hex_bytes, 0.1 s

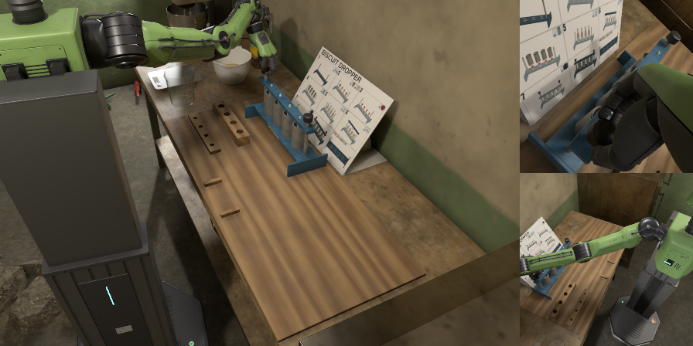R 23 743 1409, -7 99 13, 61 15 -78, 31, tips 14 24 124, 24 72 125, 6 69 124, -10 40 62. Base. Camera 969, 0 66 75, 100 0 0

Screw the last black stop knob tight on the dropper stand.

8028008077BC715573A20800800800800800800800800800800800800800800800
